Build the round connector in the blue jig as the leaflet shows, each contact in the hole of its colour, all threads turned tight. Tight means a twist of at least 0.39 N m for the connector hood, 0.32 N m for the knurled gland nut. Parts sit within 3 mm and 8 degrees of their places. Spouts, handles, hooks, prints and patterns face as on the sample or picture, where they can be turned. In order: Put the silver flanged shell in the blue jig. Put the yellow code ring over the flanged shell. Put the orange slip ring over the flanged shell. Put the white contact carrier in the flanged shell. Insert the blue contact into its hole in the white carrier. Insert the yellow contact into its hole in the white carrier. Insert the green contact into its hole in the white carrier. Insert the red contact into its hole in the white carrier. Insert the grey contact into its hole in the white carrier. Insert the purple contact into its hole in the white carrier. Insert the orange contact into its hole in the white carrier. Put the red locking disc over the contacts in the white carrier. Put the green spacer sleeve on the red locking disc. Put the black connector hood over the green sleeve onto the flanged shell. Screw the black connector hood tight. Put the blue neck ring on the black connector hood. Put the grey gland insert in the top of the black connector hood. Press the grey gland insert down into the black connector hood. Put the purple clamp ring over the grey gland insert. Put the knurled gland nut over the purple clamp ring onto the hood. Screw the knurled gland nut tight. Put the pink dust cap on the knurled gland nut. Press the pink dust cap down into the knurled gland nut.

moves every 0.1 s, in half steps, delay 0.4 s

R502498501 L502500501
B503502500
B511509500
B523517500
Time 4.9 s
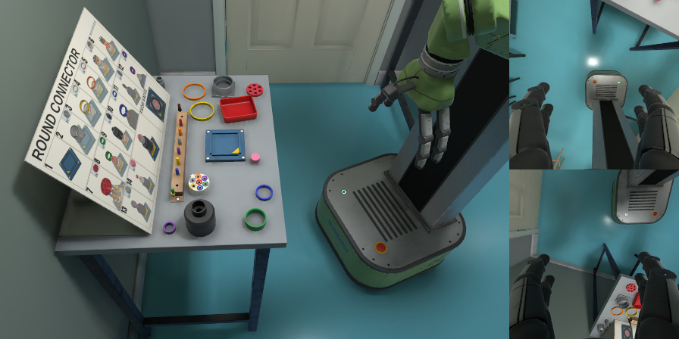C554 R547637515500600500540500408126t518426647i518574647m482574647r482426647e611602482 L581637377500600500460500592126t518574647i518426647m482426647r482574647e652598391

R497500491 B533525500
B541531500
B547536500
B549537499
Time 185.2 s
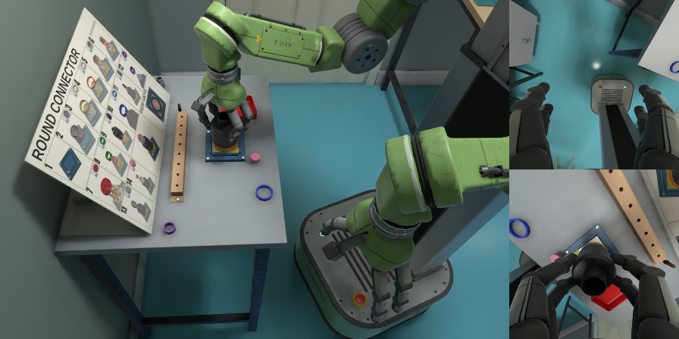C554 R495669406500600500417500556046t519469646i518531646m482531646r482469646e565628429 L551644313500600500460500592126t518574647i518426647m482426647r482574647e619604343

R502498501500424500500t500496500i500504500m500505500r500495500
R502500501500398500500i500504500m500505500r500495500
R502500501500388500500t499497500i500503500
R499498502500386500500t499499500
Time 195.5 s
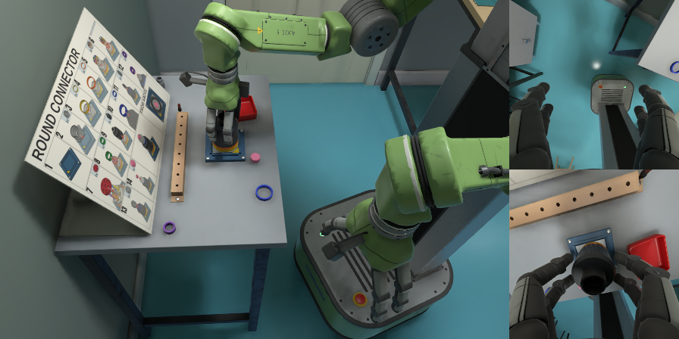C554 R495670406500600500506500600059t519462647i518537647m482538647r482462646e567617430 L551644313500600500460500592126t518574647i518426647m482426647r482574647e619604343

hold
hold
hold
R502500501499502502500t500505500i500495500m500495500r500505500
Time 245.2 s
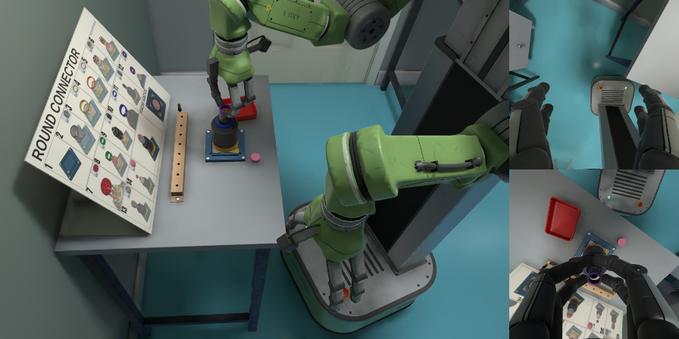C554 R499654408500600500559500419000t518491643i518505642m482518646r482482646e565619438 L538650318500600500460500592126t518574647i518426647m482426647r482574647e605609348

R502510501e502500501
R502506501e500500500
hold
hold
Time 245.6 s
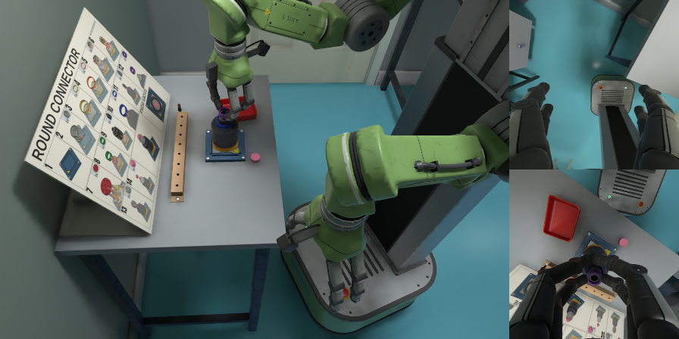C554 R498657408500600500559500419000t518491643i518505642m482518646r482482646e565621438 L538650318500600500460500592126t518574647i518426647m482426647r482574647e606609348

Rt500501500i500499499m500483494
R502500501t500497501i500504501m500489496r500511496
Rt500489503i500513504m500499499r500500499
Rt500485503i500519504m500507500r500493500
R503496503t500487502i500517503m500508500r500492500
R501492503t500493501i500510502m500508501r500492501
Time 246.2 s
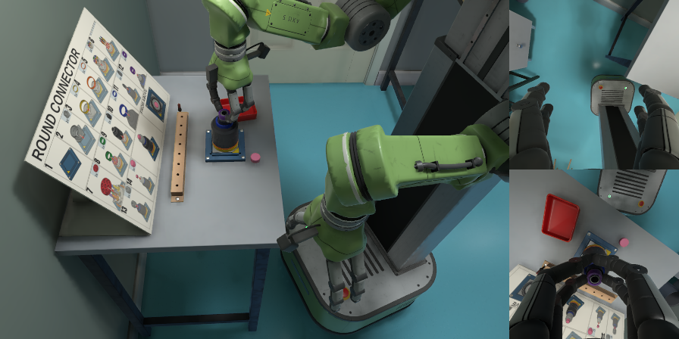C554 R498658408500600499559500419000t518491643i518505642m482518646r482483646e565621438 L538650318500600500460500592126t518574647i518426647m482426647r482574647e606609348

R502480501502496501500m500504500r500496500
R499470504500492500500m500501500r500499500
R486466523500488500500m500499500r500501500
R473470544500484500500
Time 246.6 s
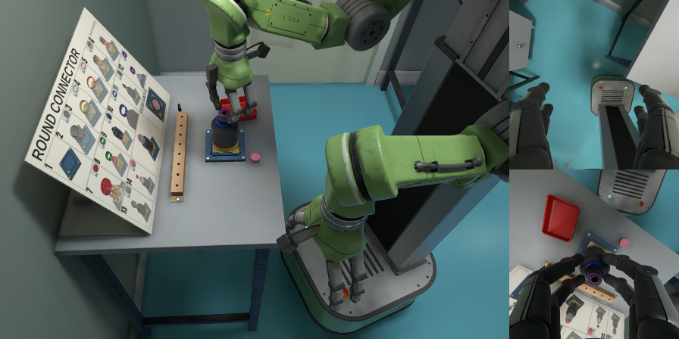C554 R498658409500600500559500419030t518476646i518523646m482524646r482476646e565620438 L538650318500600500460500592126t518574647i518426647m482426647r482574647e605609348

R456484564500482500500
R446498577500484500500
R441504584502484501500
R441508586502484501500
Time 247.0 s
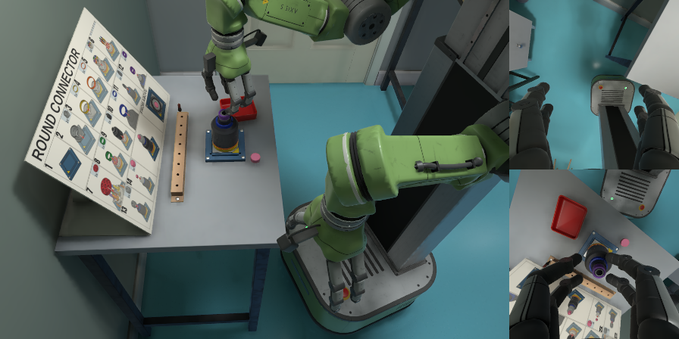C554 R496652412500600500564500423034t518475646i518525647m482526647r482474646e564617438 L538650318500600500460500592126t518574647i518426647m482426647r482574647e606609348

R439510583502484501500
R438512581501484503500
R437514578501484503500
R433514575501484503500
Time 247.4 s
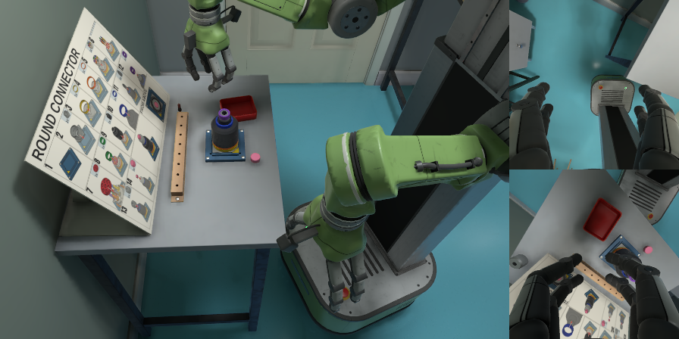C554 R484652428500600500574499432034t518475646i518525647m482525647r482475646e558613439 L538650318500600500460500592126t518574647i518426647m482426647r482574647e606609348

R428516573501484503500
R425520568501484503500
R422524559501482503500
R417530547501482503500
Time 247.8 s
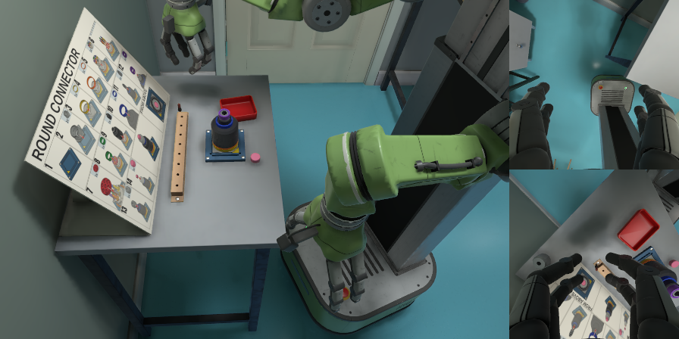C554 R470655446501600500581499442034t518475646i518525647m482525647r482475646e546612442 L538650318500600500460500592126t518574647i518426647m482426647r482574647e606609348

R417538523501484503500
R420544499501484504500
R435550487501484504500
R454550485501484504500
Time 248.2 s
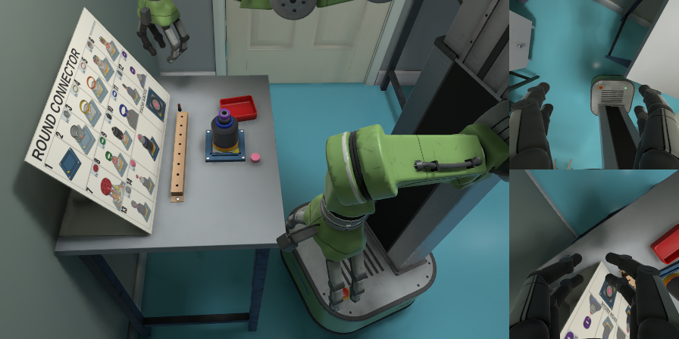C554 R454660459501600500588499453034t518475646i518525647m482525647r482475646e531609448 L538650318500600500460500592126t518574647i518426647m482426647r482574647e606609348

R476540490501486504500
R492528493501490503500
R499516496
hold
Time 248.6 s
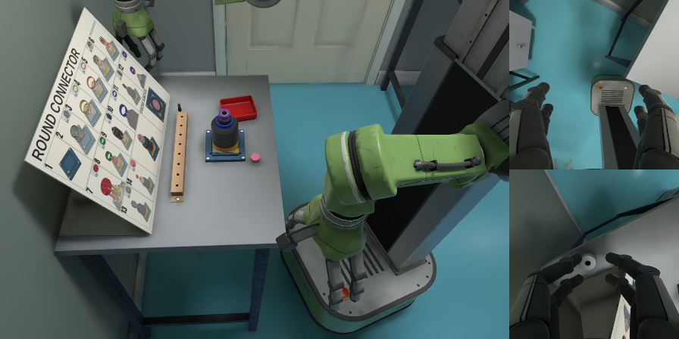C554 R438671461501600500593499464034t518475646i518525647m482525647r482475646e515605450 L538650318500600500460500592126t518574647i518426647m482426647r482574647e606609348

R501500496499500502500
hold
R503498499
hold
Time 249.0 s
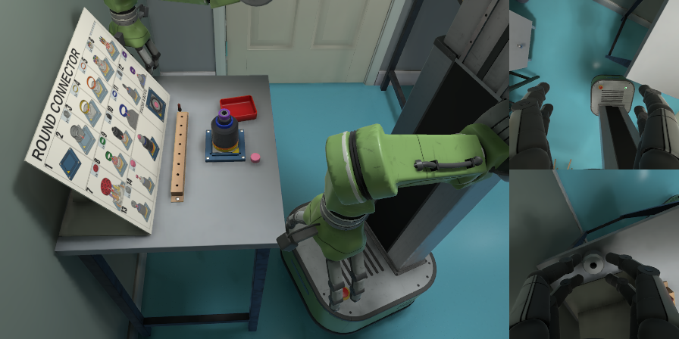C554 R435676460500600500595500469034t518475646i518525647m482525647r482475646e511604450 L538650318500600500460500592126t518574647i518426647m482426647r482574647e606609348

hold
hold
hold
R503496497
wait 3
R503510499
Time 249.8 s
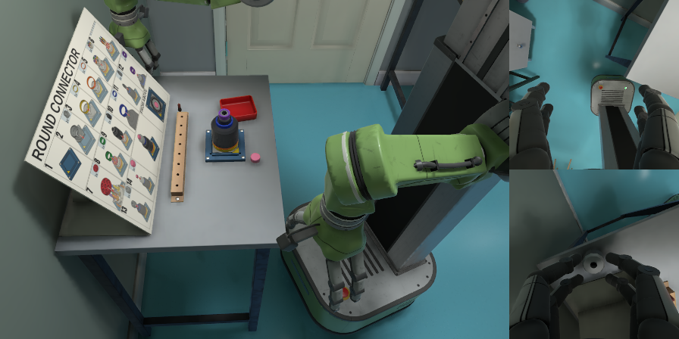C554 R435676459500600500595500470034t518475646i518525647m482525647r482475646e512604449 L538650318500600500460500592126t518574647i518426647m482426647r482574647e606609348

R503524499
R503528497
R503524499
R503514499
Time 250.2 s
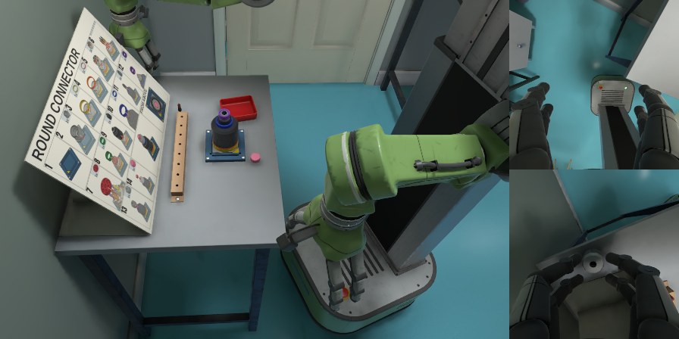C554 R435676459500600500595500470034t518475646i518525647m482525647r482475646e512604449 L538650318500600500460500592126t518574647i518426647m482426647r482574647e606609348

hold
R503498499
hold
hold
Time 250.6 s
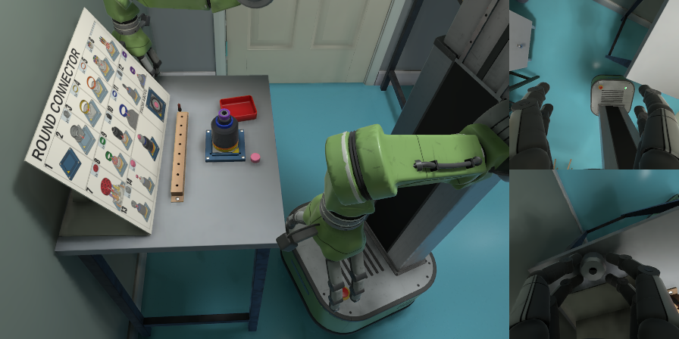C554 R436682459500600500595500470034t518475646i518525647m482525647r482475646e511605449 L538650318500600500460500592126t518574647i518426647m482426647r482574647e606609348

hold
Rt500505500i500495500m500495500r500505500
hold
Rt500505500i500495500m500495500e491482501
Rt500505500i500495500m500495500r500505500e491482501
Rt500505500i500495500m500495500r500505500
Rt500499500i500494500m500499500r500505500
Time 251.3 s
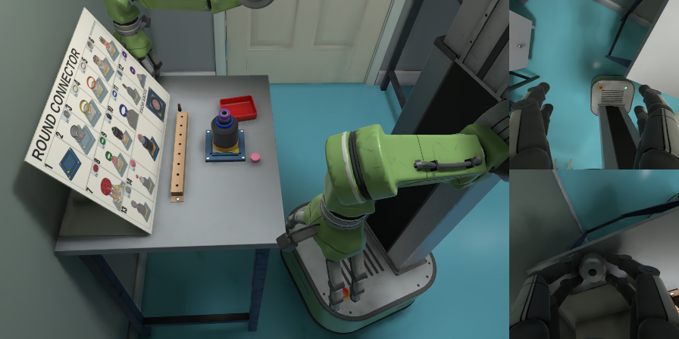C554 R436683459500600500595500469032t518476647i518524647m482525647r482475646e511605449 L538650318500600500460500592126t518574647i518426647m482426647r482574647e606609348

Rt500504498i500493497m500493497r500505498
Rt500510495i500485493m500484493r500514494
Rt500518493i500477489m500476489r500523489
Rt500517493i500477490m500477490r500524489
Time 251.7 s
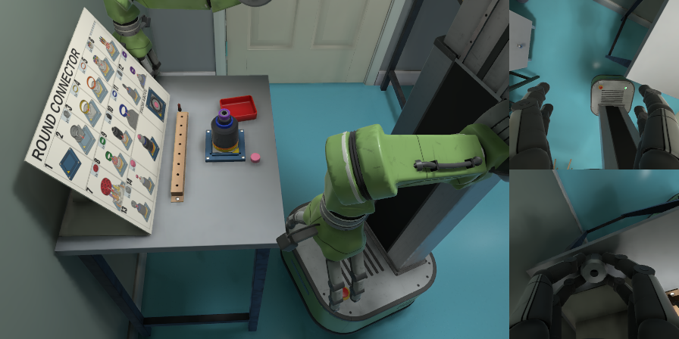C554 R436683459500600500595500469022t518481647i518519647m482520647r482480647e511604449 L538650318500600500460500592126t518574647i518426647m482426647r482574647e606609348

hold
hold
R506480500500482500500
R512462502500462500500i500478490
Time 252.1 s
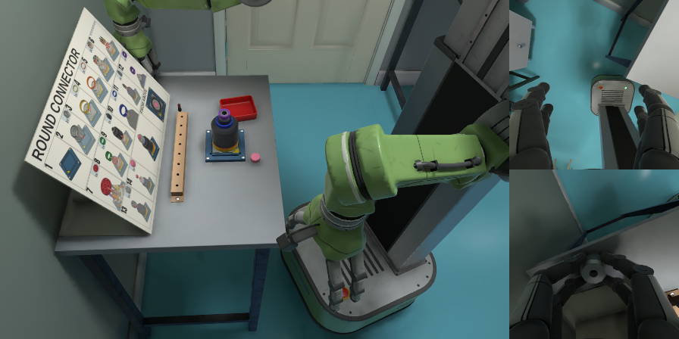C554 R436683459500600500595500470018t519483646i518516646m482517645r482482646e511604449 L538650318500600500460500592126t518574647i518426647m482426647r482574647e606609348

R534440507500448500500
R558426510500438500500
R575422503500432500500
R585426492501430498500
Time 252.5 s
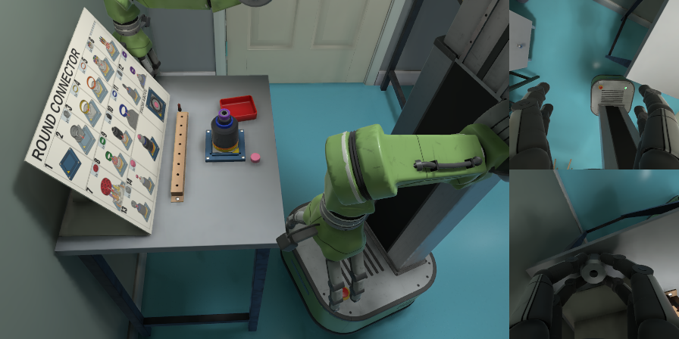C554 R436681459500600500597500474016t519484646i518516646m482517645r482482646e511604449 L538650318500600500460500592126t518574647i518426647m482426647r482574647e606609348

R588438468501430498500
R586450444501430498500
R580460429501430498500
R576466422501430496500
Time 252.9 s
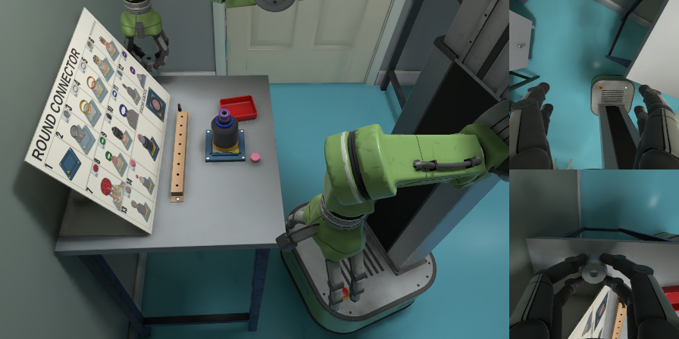C554 R446667460499600500598501518016t519484646i518516646m482517645r482482646e523606449 L538650318500600500460500592126t518574647i518426647m482426647r482574647e606609348

R572472414501430496500
R571476412499430497500
R568480408499430497500
R566482408499430497500e543502485
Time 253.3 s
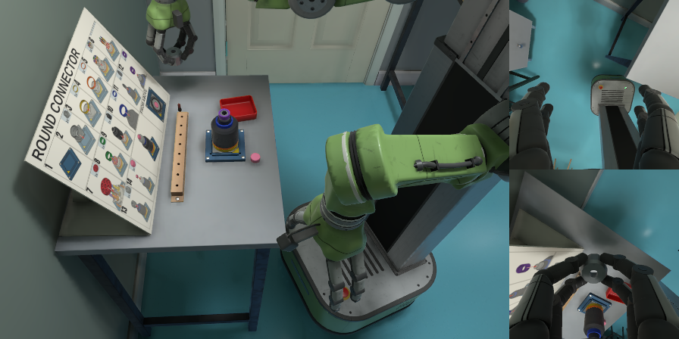C554 R464656450498600500576501565016t519484646i518516646m482517645r482482646e541606444 L538650318500600500460500592126t518574647i518426647m482426647r482574647e606609348

R564484405499430497500e535510488
R562488407499430497500e529512488 Le500500500
R555496415501430498500e524504491
R546510429501432498500e519502494
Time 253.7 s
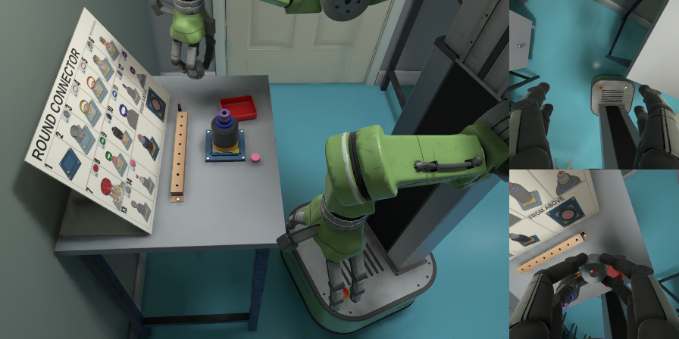C554 R479650431499600501533500594016t519484646i518516646m482517645r482482646e554604439 L538650318500600500460500592126t518574647i518426647m482426647r482574647e606609348

R532520454499442497500
R516524478498456499500
R506518494498476499500
R502508501498492499500t499515494i501478490m501479491r501523490
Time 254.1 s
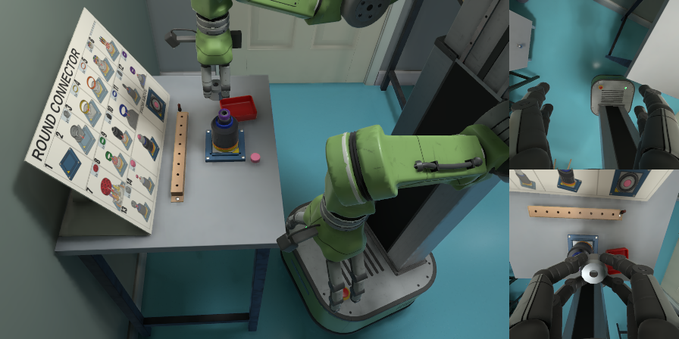C554 R491648412499600501482499598016t519484646i518516646m482517645r482482646e562606437 L538650318500600500460500592126t518574647i518426647m482426647r482574647e605609348

hold
hold
Ri501478490m501479492r501523490
Ri501478490m501479492r501523490
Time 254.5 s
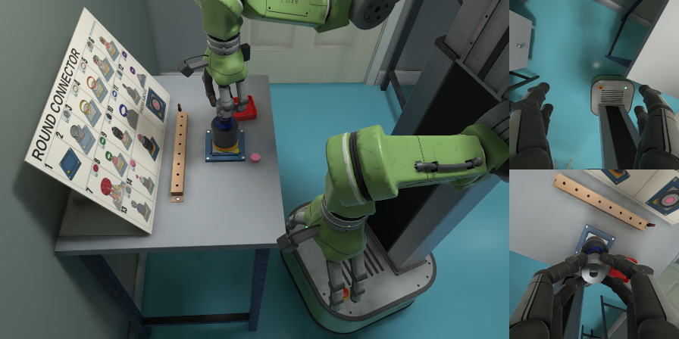C554 R495652405500600501451499587016t519484645i518516646m482517645r482482646e564607437 L538650318500600500460500592126t518574647i518426647m482426647r482574647e606609348

Ri501478490m501479491r501523489
Ri501478490m501478491r501523490
Ri501478490m501478491r501523490
Ri501478490m501478491r501523490
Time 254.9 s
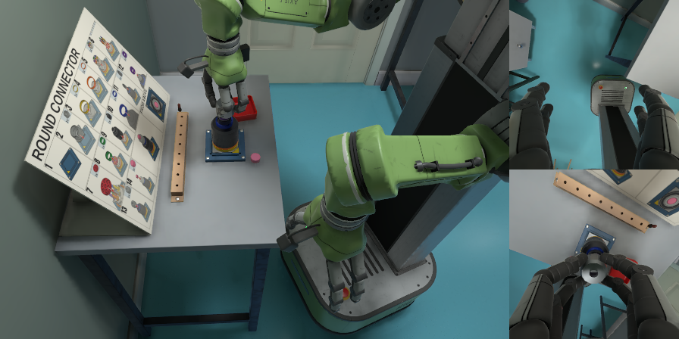C554 R495652405500600500450500587016t519484646i518516646m482517645r482482646e564607437 L538650318500600500460500592126t518574647i518426647m482426647r482574647e606609348

R502500501i501478490m501478491r501523490
Ri501478490m501478491r501523490
Ri501478490m501478491r501523490
Ri501478490m501478491r501523490
Ri502478490m502478491r502523490
Ri502478490m502478491r502523490
R501502503i502478490m502478491r502523490
R499506502i502478490m502478491r502523490
R499514502i502478490m502478491r502523490
R499522502i502478490m502478491r502523490
R500524500i502478490m502478491r502523490
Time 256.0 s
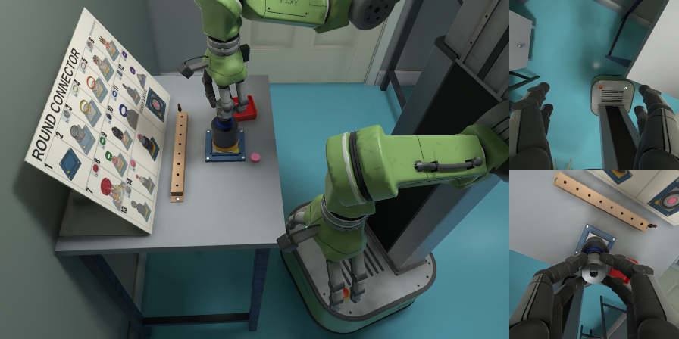C554 R495653405500600500450500587016t519484646i518516646m482517646r482483646e564607437 L538650318500600500460500592126t518574647i518426647m482426647r482574647e606609348

R502522501i502478490m502478491r502523489
R502514501t498515494i502478490m502478491r502523489
Ri502478490m502478491r502523490
Ri502478490m502478491r502523490
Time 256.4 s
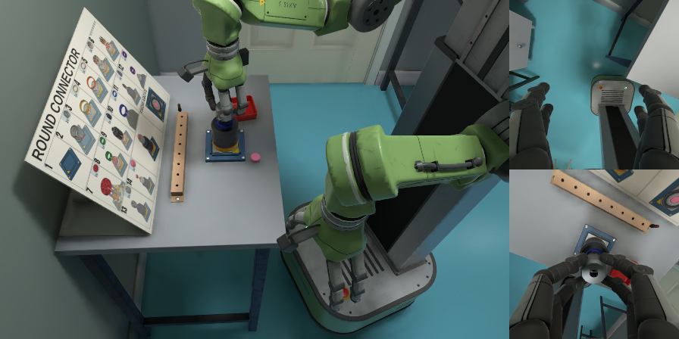C554 R495656406500600500451500587016t519484646i518516646m482517646r482483646e564609437 L538650318500600500460500592126t518574647i518426647m482426647r482574647e606609348

Ri502478490m502478491r502523490
Ri502478490m502478491r502523490
R503506503500508500500t499514494i502478490m502479491r502522490
R503504503500524500500i502478490m502479491r502522490
